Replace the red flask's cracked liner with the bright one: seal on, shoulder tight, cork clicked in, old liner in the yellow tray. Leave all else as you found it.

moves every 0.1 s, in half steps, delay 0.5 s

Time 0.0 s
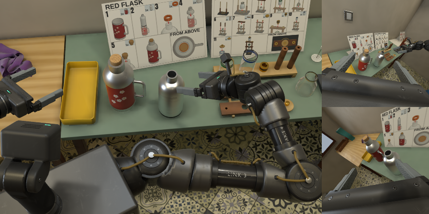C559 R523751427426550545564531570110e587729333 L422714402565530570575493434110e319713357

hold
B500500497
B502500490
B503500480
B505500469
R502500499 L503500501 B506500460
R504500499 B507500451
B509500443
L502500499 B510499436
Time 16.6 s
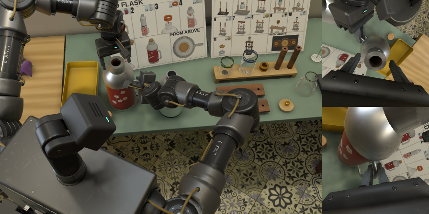C559 R478797461467561572510427567014e557731387 L460771460500600500407500464082e403681448

hold
L500500500
hold
hold
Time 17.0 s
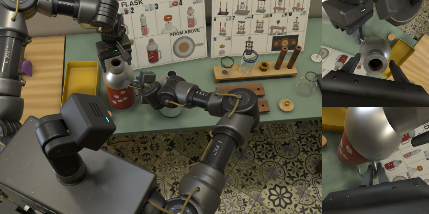C559 R478797461467561572510427567014e557731387 L460773460500600500406500465082e403683449

L500500500500498500500
L500500500500486500500
L500500500500472500500
L500500500500452500500
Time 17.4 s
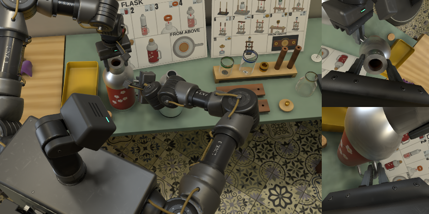C559 R478797461467561572510427567014e557731387 L460773460500600500406500465058e403683449

L499498503502434499500
L499498503501414502500
L499498504503394501500e501504502
L500500506503382501500e503494497
L500500506503382501500
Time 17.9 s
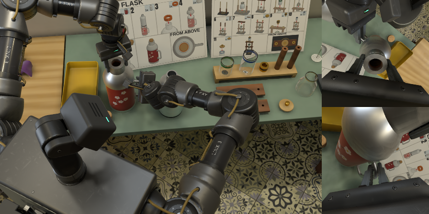C559 R478797461467561572510427567014e557731388 L460773459500600500411500455058e403683449

L502500506503384501500e501504502
L502500506503386501500e501496497
L501500504504384501500
L501500504504384501500e498502501
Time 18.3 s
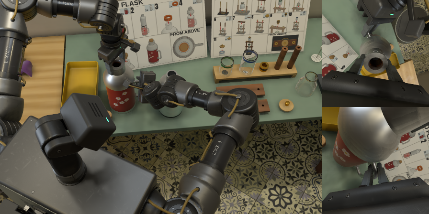C559 R478797462467561572510427567014e557731388 L460773459500600499452499412057e402685450

L502500506504386501500e499494498
L500500506504386501500
L500500506504386501500e497504503
L499500504503384501500e499496498
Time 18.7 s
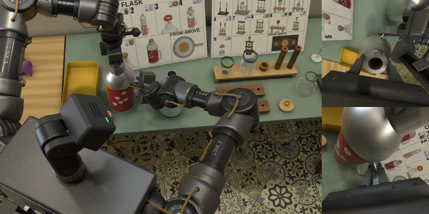C559 R478797461467561572510427567014e557731387 L460773459500600498538499408057e403685450

L499500504503384501500
L499500504503384501500e500502500
L499500504503384501500e503494497
L499500504503384501500
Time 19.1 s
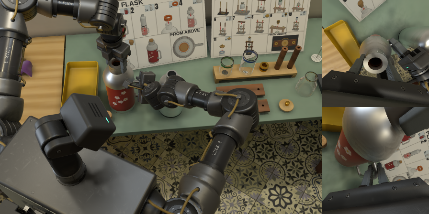C559 R478797461467561572510427567014e557731387 L460773459500600499588500452057e402685450

L499500504503386501500e501502502
L499500504503386501500e503494497
L497500505503386501500
L497500503503388501500e500502500
